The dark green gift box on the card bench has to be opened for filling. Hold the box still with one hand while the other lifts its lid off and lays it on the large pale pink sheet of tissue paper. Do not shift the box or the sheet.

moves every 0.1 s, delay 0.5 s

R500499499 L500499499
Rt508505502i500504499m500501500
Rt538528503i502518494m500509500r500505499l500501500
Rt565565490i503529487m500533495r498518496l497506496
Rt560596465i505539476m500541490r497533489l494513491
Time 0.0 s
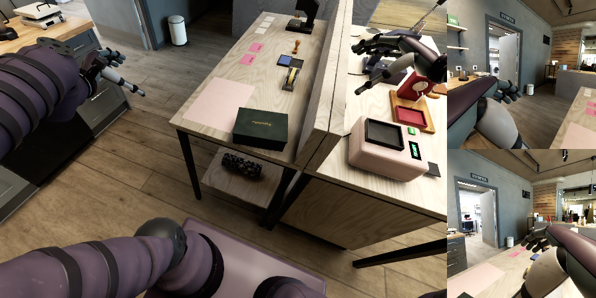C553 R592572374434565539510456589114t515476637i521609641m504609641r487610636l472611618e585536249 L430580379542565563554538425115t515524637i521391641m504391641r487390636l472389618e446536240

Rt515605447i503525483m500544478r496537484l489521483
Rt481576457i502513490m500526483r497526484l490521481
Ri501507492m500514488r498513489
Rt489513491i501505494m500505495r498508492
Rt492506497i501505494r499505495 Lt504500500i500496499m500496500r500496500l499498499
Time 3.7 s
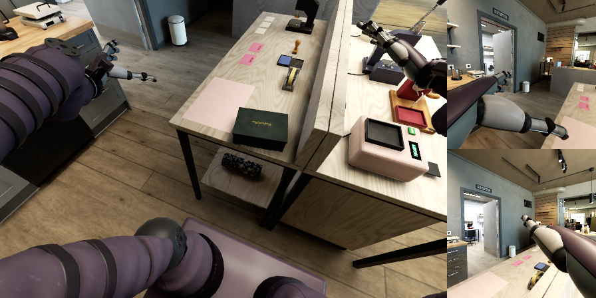C553 R585572375431556545510445583030t561619582i527656614m504670616r482661611l459636596e585536248 L436583379545568558548536420115t564501636i527341610m504340626r484353624l465373607e445536241

R462503493514517507500 L539513504499513504500t508503495
R464506493510520507500 L539512505499513504500t510503493
R465510492506522506500 L539512505500513505500t510502492
R467514491502523505500 L540511504500513505500t510502491
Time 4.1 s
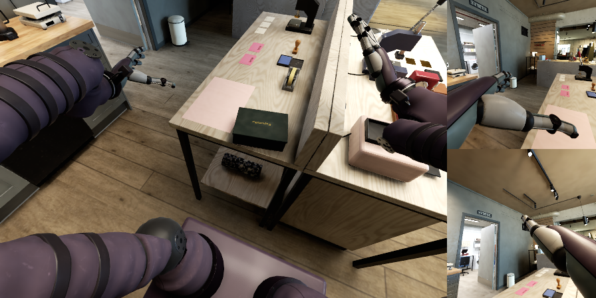C553 R571571376430535562520427565030t561619582i527656614m504670616r482661611l459636596e583534246 L448589381551572546533533412115t577506628i527341610m504340626r484353624l465373607e440536245

R469519490497523504500 L540512504501513506500t509500492
R471524488493522502500 L540512504501513506500t508501493
R472528487489521501500 L539513504502513506500t507501493
R474531486486519500500 L538513503502513506500t508500493
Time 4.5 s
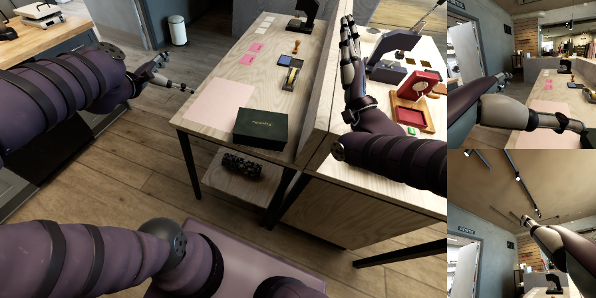C553 R559571374442518580539420546030t561619582i527656614m504670616r482661611l459636596e579533244 L462594382554576537517533407115t589509621i527341610m504340626r484353624l465373607e436535250

R475534485484518500500 L538513503502512506500t508497493
R476536484482515499500 L537513503502512507500t508496493
R478538482480514498500 L537514503503512507500t508493492
R479539481478511497500 L535515503503512508500t507494492
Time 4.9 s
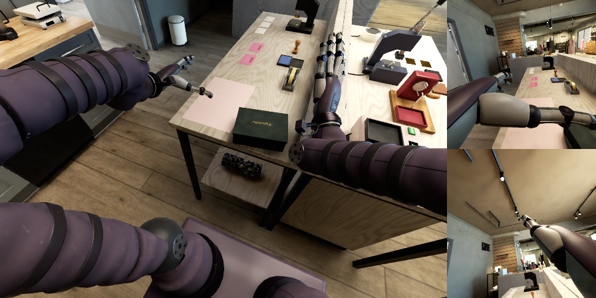C553 R550578371465519592554424536030t561619582i527656614m504670616r482661611l459636596e574531245 L476599383553580529500534406115t601510611i527341610m504340626r484353624l465373607e433535258

R480540479477509497500 L534516503503511508500t506496493
R482540478477507496500 L533516502503511508500t503501496
R484540477476506496500 L533517501504511508500t502503497
R485540476476504496500 L531517501504511509500t500504498
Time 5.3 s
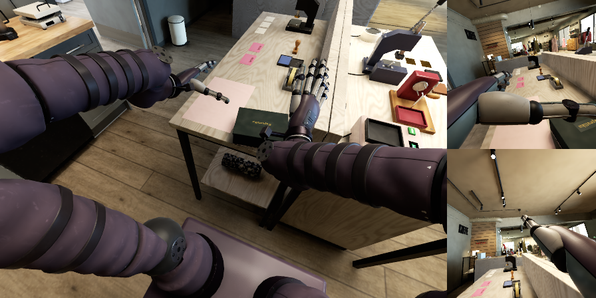C553 R542591366485536592561430538030t561619582i527656614m504670616r482661611l459636596e568530247 L489604385550583523483535408115t611507601i527341610m504340626r484353624l465373607e432534267

R487540475476503496500 L530518502504511509500t500501499
R490540474476501496500e493500503 L529519502504511509500
R492539473476500496500 L528519502504510509500t500502499
R494539472476499496500 L526520501504510509500t500504499
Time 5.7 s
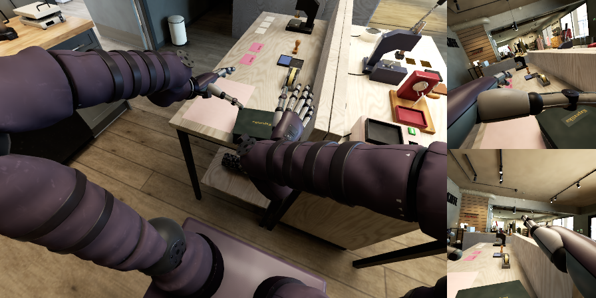C553 R536607359496560580563439548030t561619582i527656614m504670616r482661611l459636596e563530249 L500610386545587519467536413115t618503593i527341610m504340626r484353624l465373607e434534277

R496538472476498497500 L525521500504510510500
R498538472476497497500 L524521501504509510500t500501500
R500536472476496497500 L523522501504509510500t500498500
R502533474478495497500 L521520500504508509500t500497501
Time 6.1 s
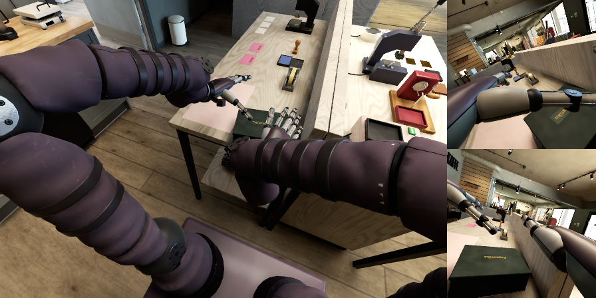C553 R532622349503580560563452561030t561619582i527656614m504670616r482661611l459636596e561530251 L510617387538591517452535420115t618505592i527341610m504340626r484353624l465373606e437533286

R503528477481495498500 L517518500504507508500t499497501
R503522481485496499500 L512514500503506507500
R503516486489497499500 L509511500502504505500
R502509491493498500500 Lt498500503
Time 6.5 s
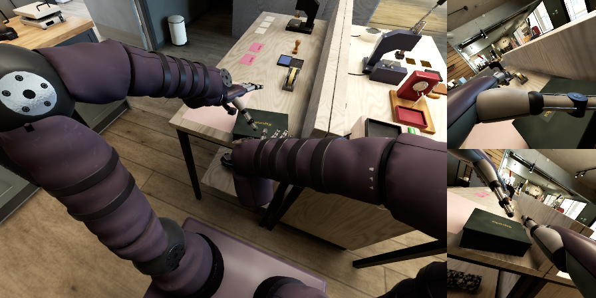C553 R531637339505593535559469574030t561619582i527656614m504670616r482661611l459636596e560531253 L518625388529594517439532428115t618509591i527341610m504340626r484353624l464373606e442534295

L502502499501501501500t498501503
Lt498502502
Lt500501500
hold
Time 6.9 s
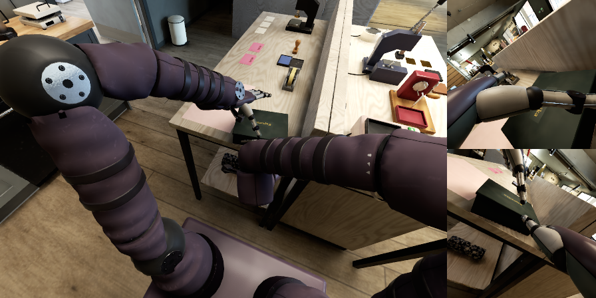C553 R532647330506599514554484583030t561619582i527656614m504670616r482661611l459636596e561531255 L523632388521596519430528435115t617505592i527341610m504340626r484353624l464373606e449534300

hold
Lt501500499
R501499499 Lt501500498
Lt502500497
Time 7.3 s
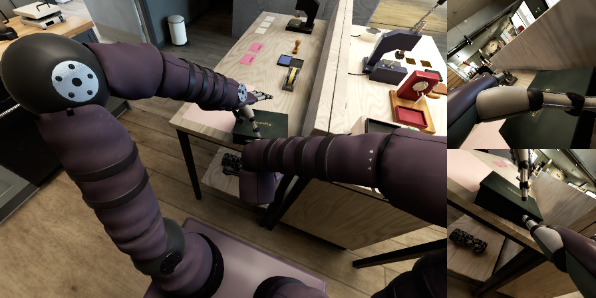C553 R532648328506599510553488584030t561619582i527656614m504670616r482661611l459636596e561532256 L524633388520596519428528436115t615507595i527341610m504340626r484353624l464373606e451534302

Lt501500498
Lt499500502
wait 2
R500500507 Lt501498499
R500502515
R501502519
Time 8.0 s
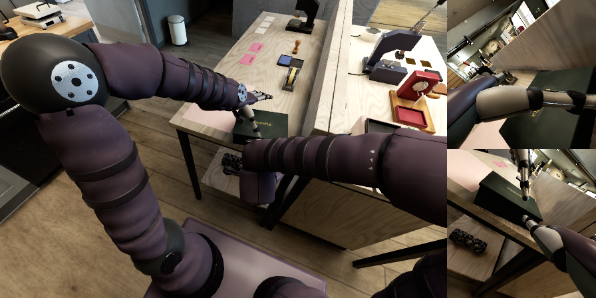C553 R532648328506599510553488584030t561619582i527656614m504670616r482661611l459636596e561532256 L524633388520596519428528436115t618507592i527341610m504340626r484353624l464373606e451534302

R502502516 Lt499499501
R502500511
R502500507 Lt498500502
R501499505 Lt498500503
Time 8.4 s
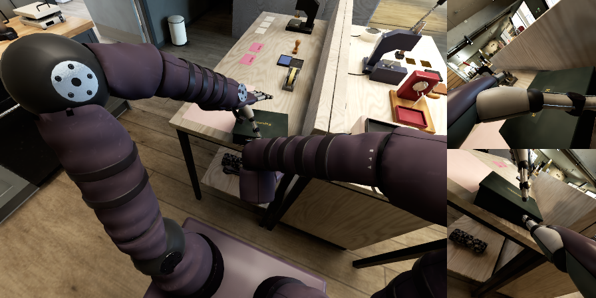C553 R532648330506599510553488584030t561619582i527656614m504670616r482661611l459636596e561532256 L524633388520596519428528436115t617506593i527341610m504340626r484353624l464373606e450534302

R501499503 Lt498499503
Lt497497503
Lt498494502
Lt498490502
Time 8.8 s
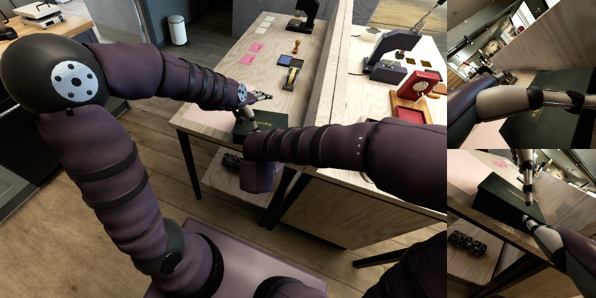C553 R533649335506599510553488584030t561619582i527656614m504670616r482661611l459636596e560533260 L524633388520596519428528436115t616504594i527341610m504340626r484353624l464373606e450534301

Lt496488503
Lt495489504
L500501499t499499501
L499509500501499500500t499499500
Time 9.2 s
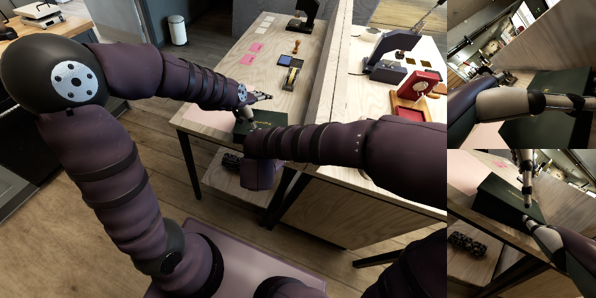C553 R533649337506599510553488584030t561619582i527656614m504670616r482661611l459636596e560533261 L524633388520596519428528436115t613502598i527341610m504340626r484353624l464373606e450534301

L498518501501498500500t499500500
L498521501
L499519501t498498501e504504512
L499514499
